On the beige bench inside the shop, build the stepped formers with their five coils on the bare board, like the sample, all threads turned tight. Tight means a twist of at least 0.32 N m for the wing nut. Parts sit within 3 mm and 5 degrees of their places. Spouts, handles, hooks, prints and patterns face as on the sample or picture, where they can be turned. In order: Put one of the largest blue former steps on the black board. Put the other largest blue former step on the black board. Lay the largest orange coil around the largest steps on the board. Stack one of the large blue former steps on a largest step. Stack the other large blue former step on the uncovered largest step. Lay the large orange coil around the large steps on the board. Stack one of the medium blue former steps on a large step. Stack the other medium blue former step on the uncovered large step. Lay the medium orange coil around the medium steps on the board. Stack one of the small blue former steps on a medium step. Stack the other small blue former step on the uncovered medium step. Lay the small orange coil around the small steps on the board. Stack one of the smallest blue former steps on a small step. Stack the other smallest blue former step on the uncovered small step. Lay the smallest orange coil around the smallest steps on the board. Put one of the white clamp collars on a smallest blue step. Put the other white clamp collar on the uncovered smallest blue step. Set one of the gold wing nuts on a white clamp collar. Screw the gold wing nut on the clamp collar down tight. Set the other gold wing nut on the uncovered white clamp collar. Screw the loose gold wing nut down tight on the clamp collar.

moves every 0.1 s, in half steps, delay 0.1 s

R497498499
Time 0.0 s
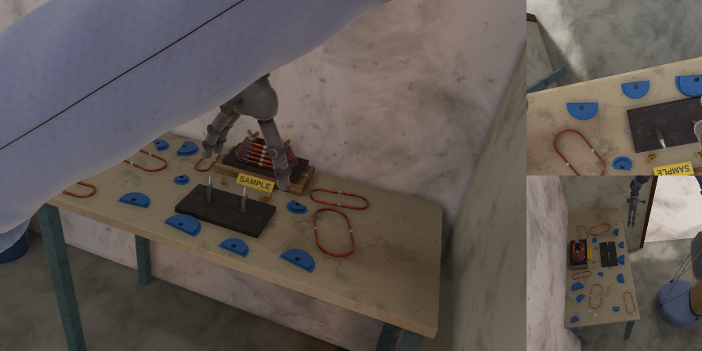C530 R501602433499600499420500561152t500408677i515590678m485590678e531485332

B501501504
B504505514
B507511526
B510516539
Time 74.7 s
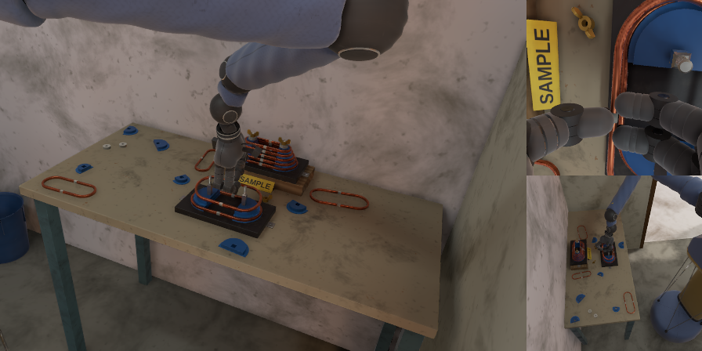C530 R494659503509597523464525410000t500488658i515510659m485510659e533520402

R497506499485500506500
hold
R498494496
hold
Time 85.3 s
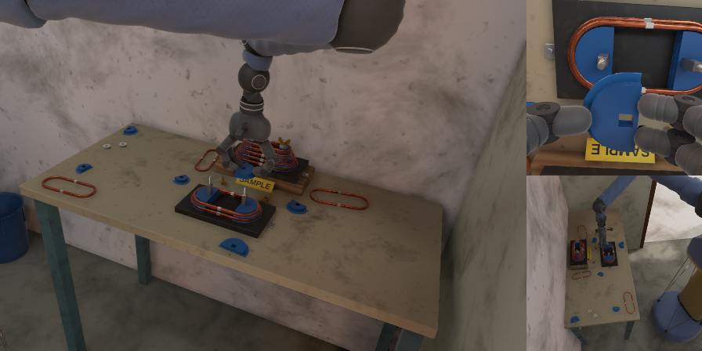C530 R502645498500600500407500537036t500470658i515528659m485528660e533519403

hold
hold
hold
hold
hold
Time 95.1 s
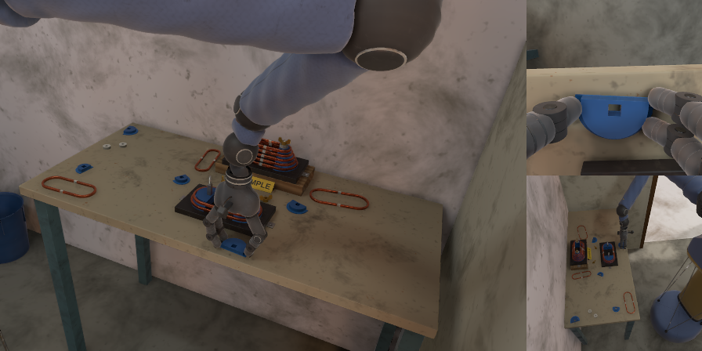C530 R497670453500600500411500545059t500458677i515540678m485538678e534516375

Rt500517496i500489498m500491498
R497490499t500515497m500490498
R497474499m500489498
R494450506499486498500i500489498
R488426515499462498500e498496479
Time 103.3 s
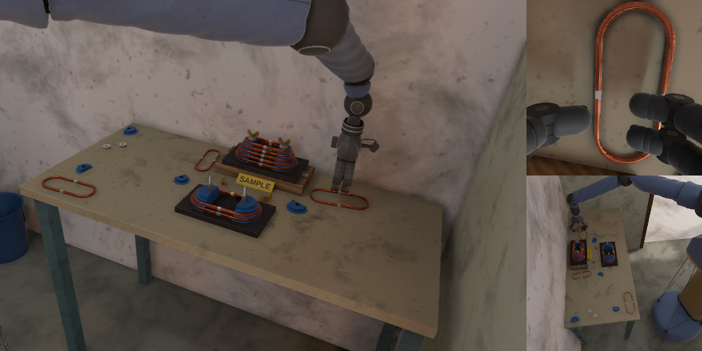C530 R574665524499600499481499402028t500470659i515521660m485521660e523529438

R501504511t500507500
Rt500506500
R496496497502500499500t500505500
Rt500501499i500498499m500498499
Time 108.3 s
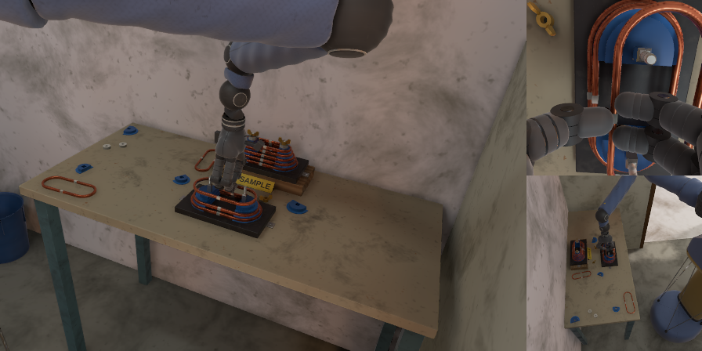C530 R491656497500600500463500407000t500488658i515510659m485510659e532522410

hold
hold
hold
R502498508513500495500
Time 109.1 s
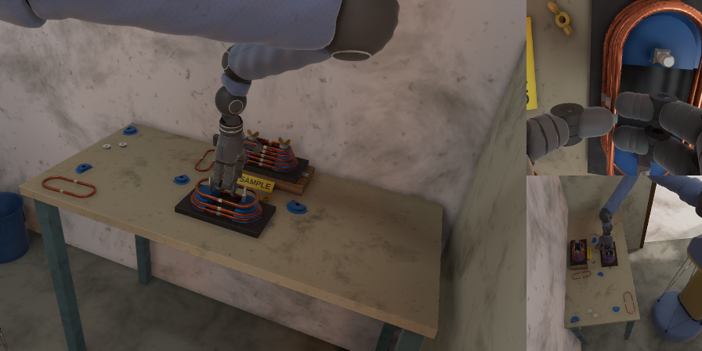C530 R492658500505599512465513407000t500488658i515510659m485510659e533522405

R498506501
R498504501
R501502502
R500504500496500502500
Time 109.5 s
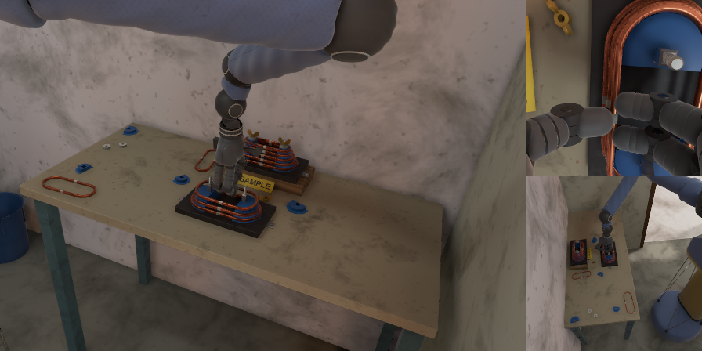C530 R492660501505599512465513407000t500488658i515510659m485509659e532523406

R498508501491500505500
R496510502487500505500
R498510501487500505500
R497506499490500503500
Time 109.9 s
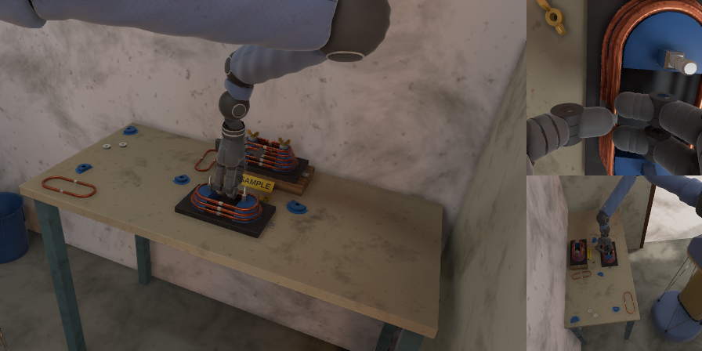C530 R492663501502600505464505407000t500488658i515510659m485510659e531524410

R498502496
R498500496
hold
hold
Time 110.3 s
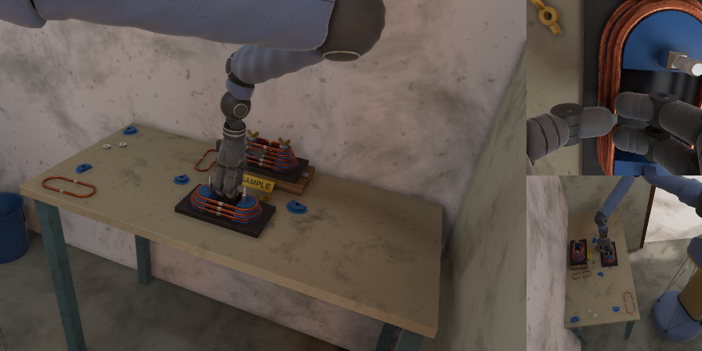C530 R492664501501600502464502407000t500488658i515510659m485509659e531525413

Rt500508495i500493496m500493496
Rt500500501i500499500m500499500
R499498498t500498500i500501500m500501500
R499496498t500497500i500503500m500503500
R496496497t500496500i500504500m500504500
R496492497t500492500i500509500m500509500
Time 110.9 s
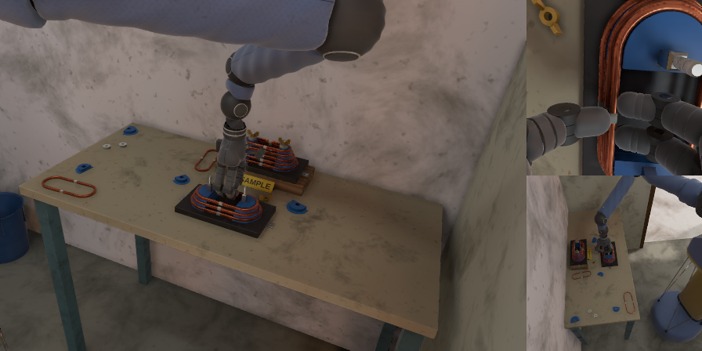C530 R492664501501600502464502407004t500485658i515512660m485512660e531525413

R499474498t500485500i500516500m500516500
R502454499t500485501i500516500m500516500
R512430496500506500500t500490502
R526416498500512500500t500496501
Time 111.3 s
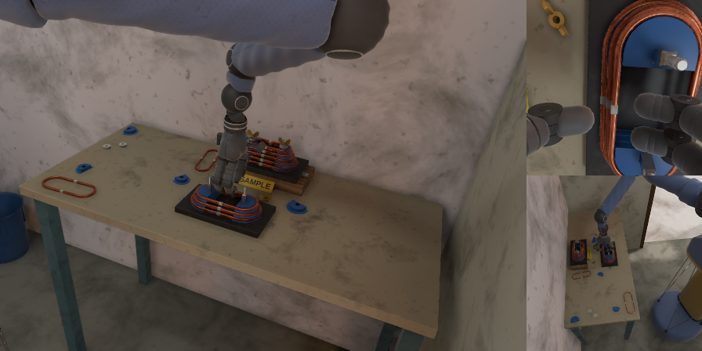C530 R493657501501600502464502407035t500470659i515527660m485527660e531523411

R547430500498514501500
R571460501498516501500t500500499
R597498503498518501500t500500499
R616530504498522501500e502498495
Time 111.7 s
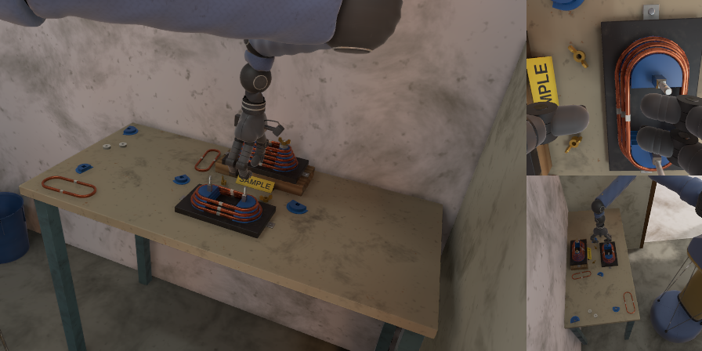C530 R506645501500600501453501412040t500468659i515531660m485531660e533520404

R618548505500522500500
R611552505499520498500
R590552500499518498500
R568546500501514497500
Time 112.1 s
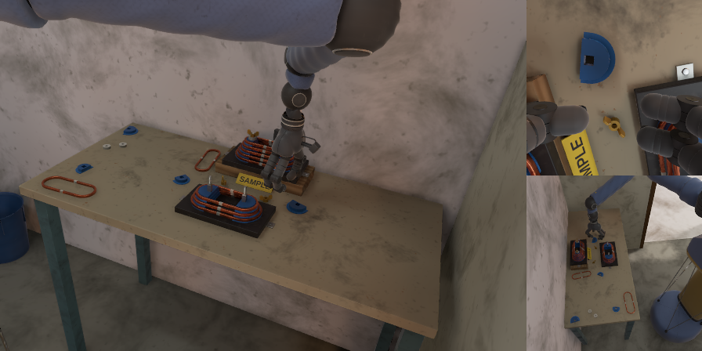C530 R531657503499600500440499420040t500468659i515531660m485531660e533521405

R540538499
R518526500
R505512497
hold
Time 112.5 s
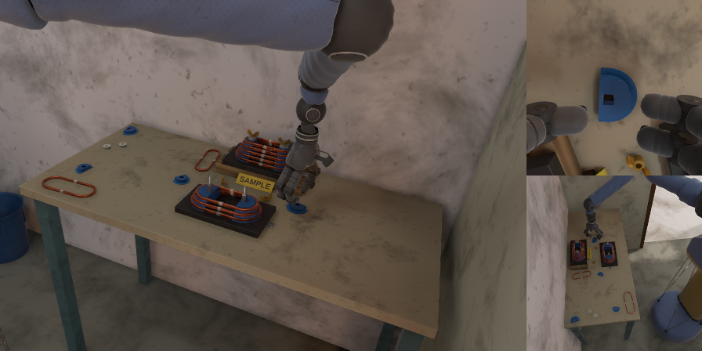C530 R540664503500600500436499423040t500468659i515531660m485531660e532523409

hold
hold
R497510499500502500500
R498522501
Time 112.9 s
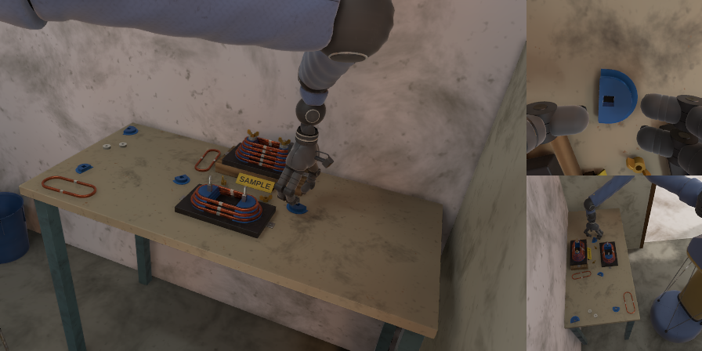C530 R540665503500600500436500423040t500468659i515531660m485531660e532524408

R497530499
R497530499
R497524499
R498516496
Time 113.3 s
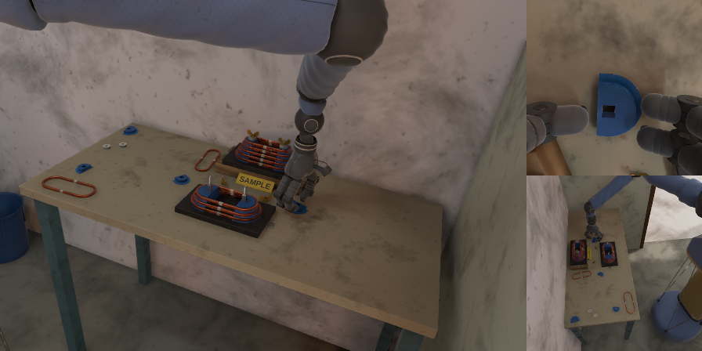C530 R540672503500600500436500424040t500468659i515531660m485531660e531526411

R498506496
hold
hold
Rt500505500i500496500m500496500
Rt500506500i500495500m500495500
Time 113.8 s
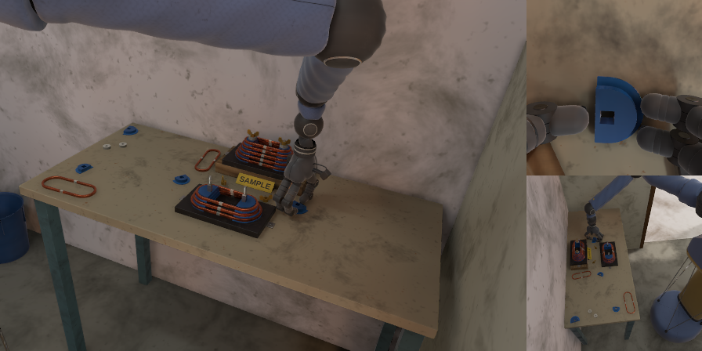C530 R540674503500600500436500424040t500468659i515531660m485531660e531527412

Rm500495500
Rt500503500i500495500m500495500
Rt500502500i500495500m500495500
Rt500497500i500500501m500495500
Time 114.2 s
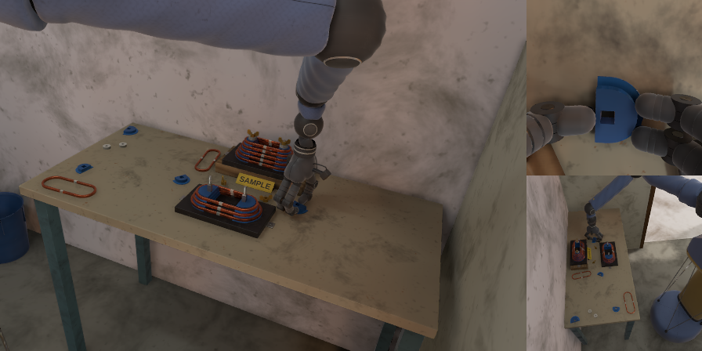C530 R540674503500600500436500424030t500473659i515526660m485526660e531527412

Rt500499499i500499500m500499500
Rt500504498i500497499m500498499
Rt500508496i500494497m500497497
Rt500506498i500496498m500497498
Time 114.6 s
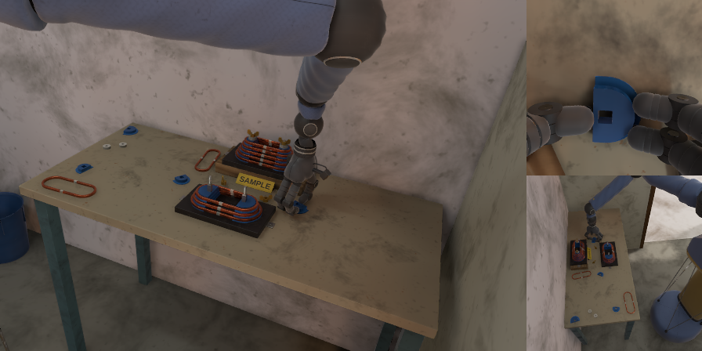C530 R540674503500600500436500424028t500472658i515524660m485523660e531527412

R497494499t500506498i500495498m500495498
R495480498
R487462498500504500500i500494498
R461446498500520500500t500506498e503484489
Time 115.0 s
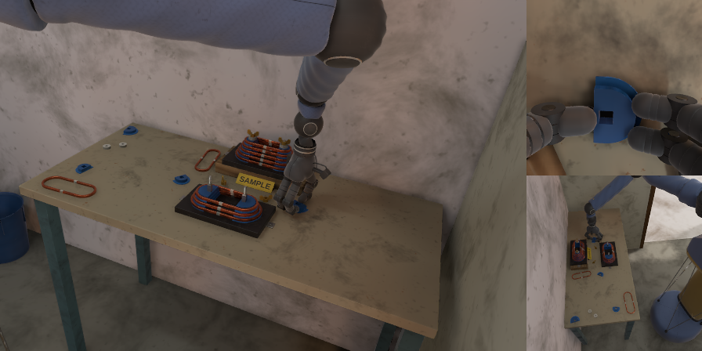C530 R539673503500600500436500424026t500474658i515523660m485523660e531526411

R433438502500540500500m500494498
R413440503500556500500t500507498i500493498
R405446500500564500500t500508497i500493497m500493497
R402450502499568503500i500492497
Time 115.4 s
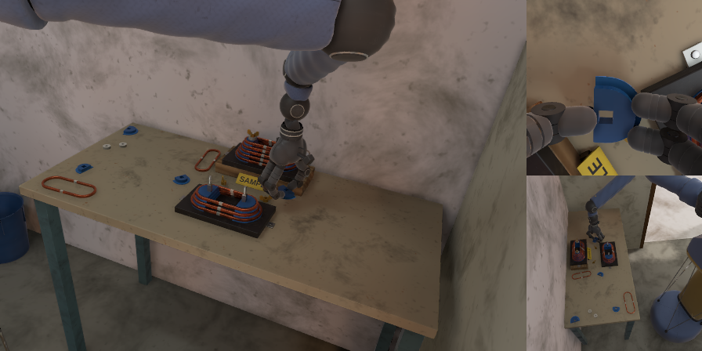C530 R529662503501600500421501439026t500474658i515523660m485522660e532523407

R400452503499568503500
R397454502499568503500
R397458502499568503500
R399460501499566503500
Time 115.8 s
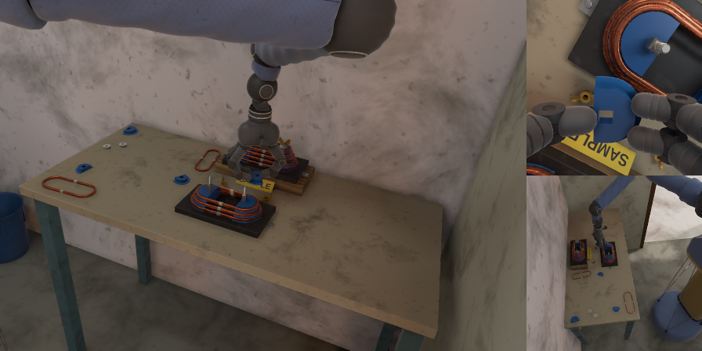C530 R508652504501600501401501486026t500474658i515523660m485522660e532522408

R410470500498554501500
R424480502498540501500
R446494501499522503500e493502526
R470504500499508503500
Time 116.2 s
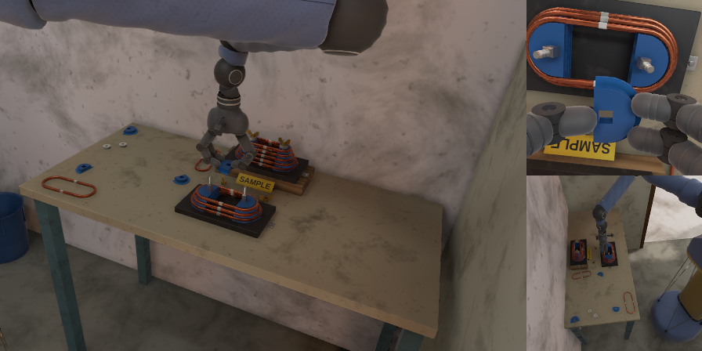C530 R486645505501600500406501534026t500474658i515523660m485522660e531523414

R487504498
hold
hold
R497496499
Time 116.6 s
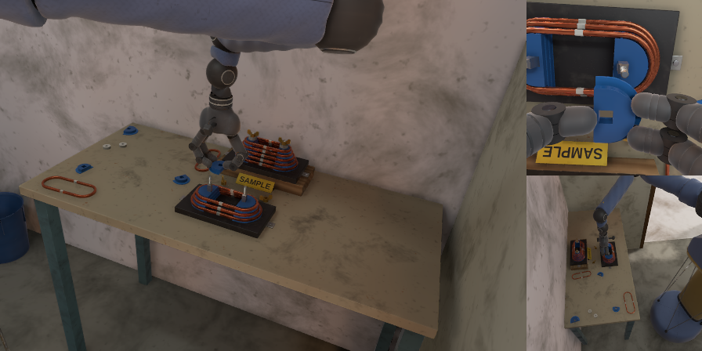C530 R482646505500600500407500537026t500474658i515523660m485522660e530523416

R495498498
R485500488
R474502477500502500500
R471508470
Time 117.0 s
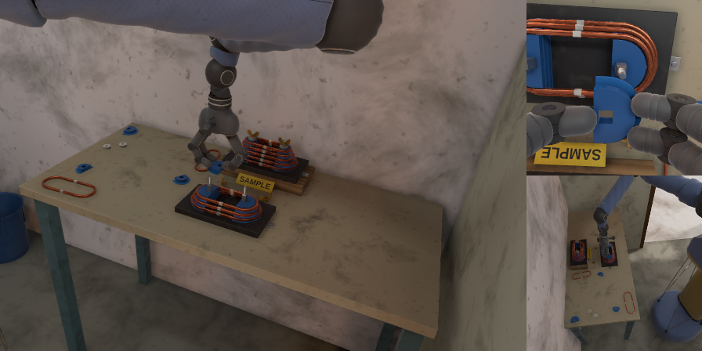C530 R481646504500600500407500537026t500474658i515523660m485522660e530523416

R472516472
R480524483
R490528494
R496528497
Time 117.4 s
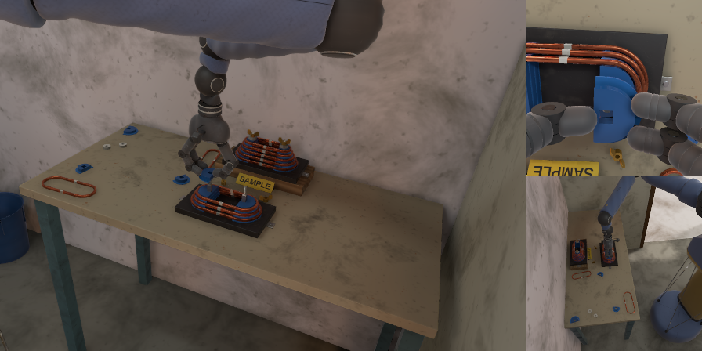C530 R476650499500600500407500538026t500474658i515523660m485522660e530525415

R499526498
R499526498
R499526498
R499522498
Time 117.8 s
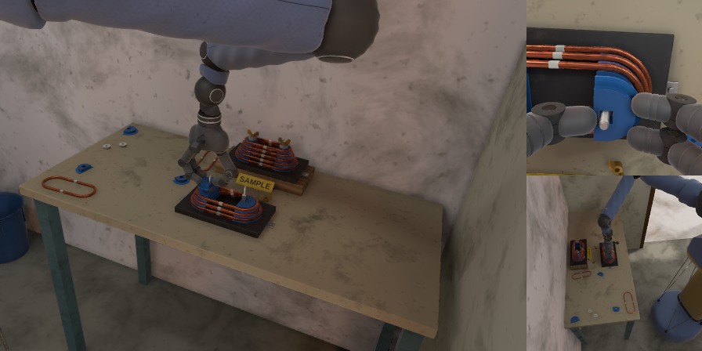C530 R476657499500600500407500538026t500474658i515523660m485522660e530527417

R499514498
R499506498
hold
hold
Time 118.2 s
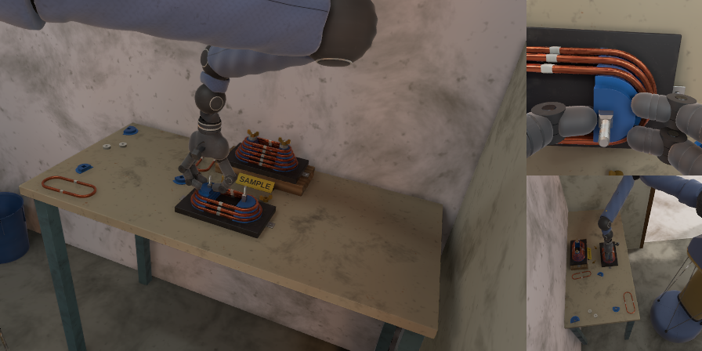C530 R476660499500600500407500538026t500474658i515523661m485522660e530528417

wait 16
Rt500507498i500492496
Rt500503499i500496498m500497499
R497498499t500499500i500500501m500500501
Rt500498500i500502500m500502500
R497494499t500497500i500503500m500503500
R499478498t500496500i500504500m500505500
R496456500t500493500i500508500m500509500
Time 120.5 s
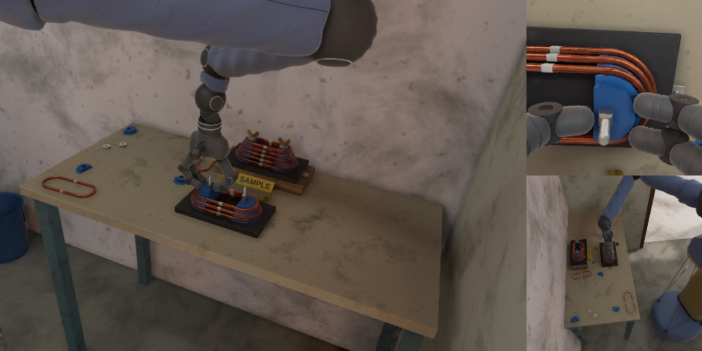C530 R476660499500600500407500538031t500471658i515525661m485524660e530528417

R487430509t500495500e504478498
R475416522502498499500e499476514
R457422543502496499500i500502499
R439442564499494498500
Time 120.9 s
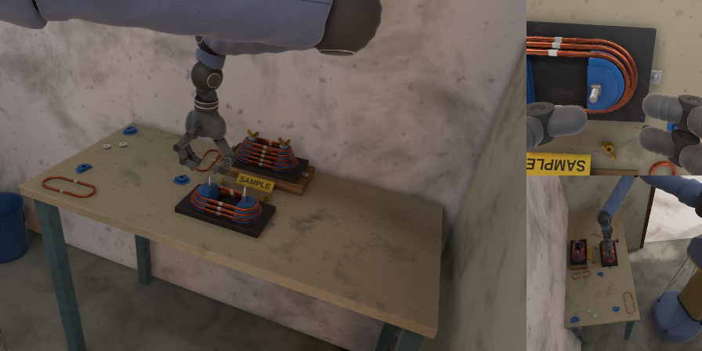C530 R473647501500600501407499537043t500466658i515532661m485532660e530524417

R421468582499492498500
R412490594500492500500
R411508597500492500500
R410518595502492499500e440518618
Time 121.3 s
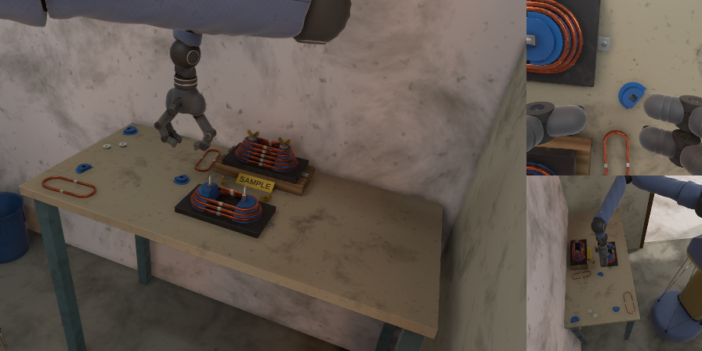C530 R455640522500600501405500532044t500466658i515533660m485532660e523526438

R409522593502494499500e436510613
R410520595504494498500e430494612
R412522594504492498500e426498605
R412522594504492500500
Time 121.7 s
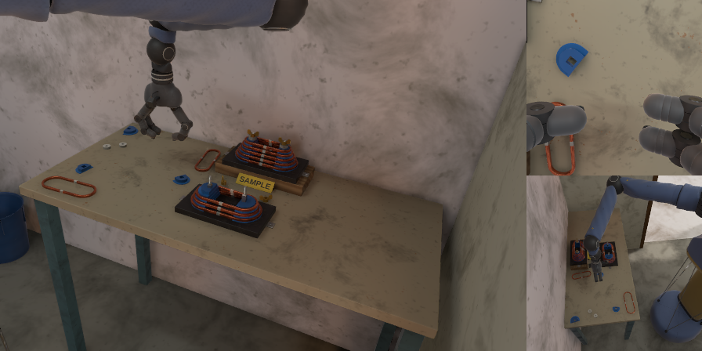C530 R436646543501600502404500526044t500466658i515533660m485532660e508527465

R412522594503492501500
R413522596502492499500
R413522596504494498500
R412522594504496500500e402522577
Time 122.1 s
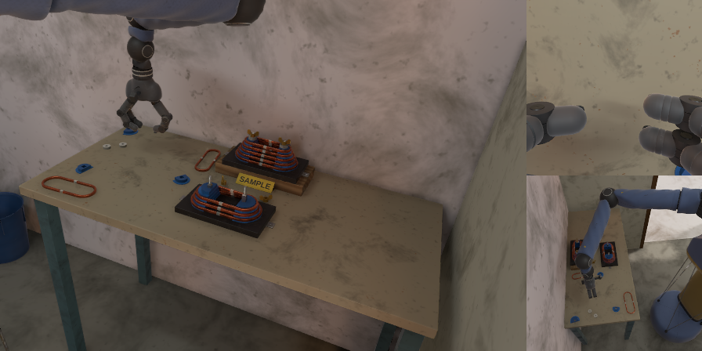C530 R417651565501600502402500520044t500466658i515533660m485532660e488531486

R415524597e396520573
R421526598e388522571
R431528600e380524568
R444528600
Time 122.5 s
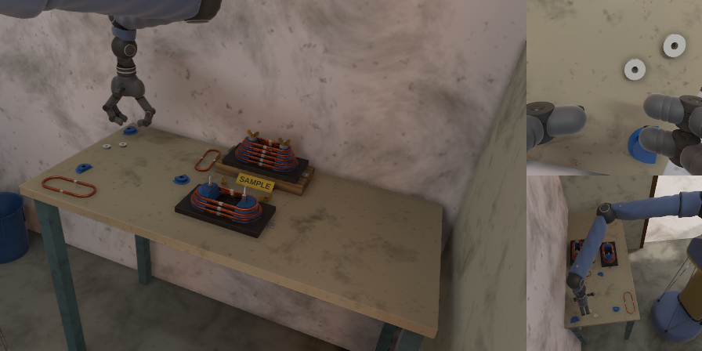C530 R399658587500600502402500519044t500466658i515533660m485532660e464535503

R465526588
R484524572
R498516548
R506510528
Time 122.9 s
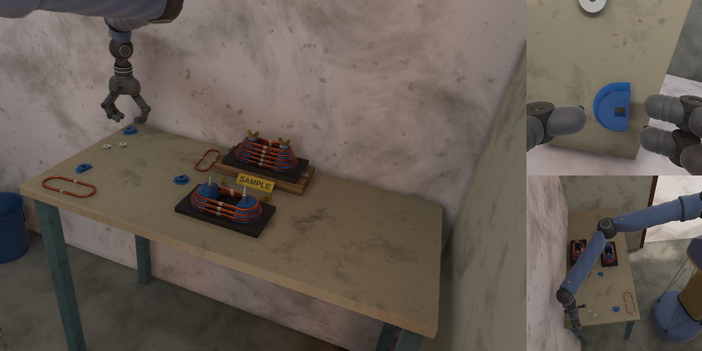C530 R392663604500600503402500519044t500466658i515533660m485532660e442539513

R507504512
hold
hold
hold
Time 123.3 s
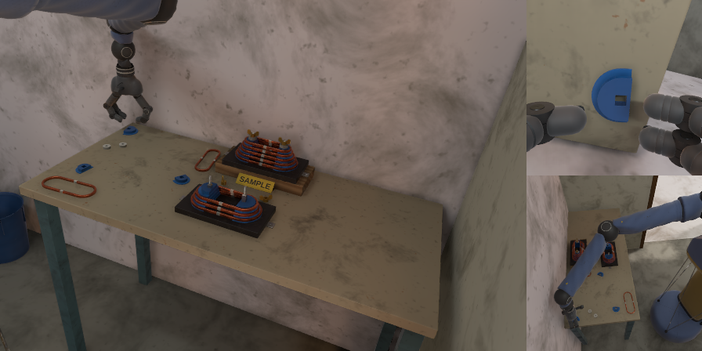C530 R392665609500600504402500519044t500466658i515533660m485532660e437540514

hold
R500496496
hold
R498496496
hold
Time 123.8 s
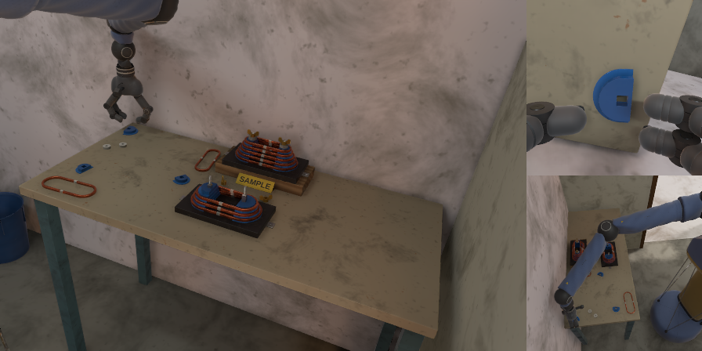C530 R393665608501600504402500519044t500466658i515533660m485532660e438540514

hold
R498510496
R496524497499498498500
R497532499
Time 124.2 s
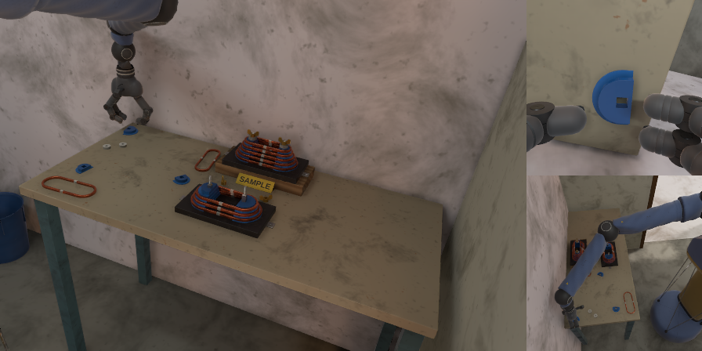C530 R393667608501600504402500519044t500466658i515533660m485532660e438541514

R498532501
R499526498
R498516496
R498506496
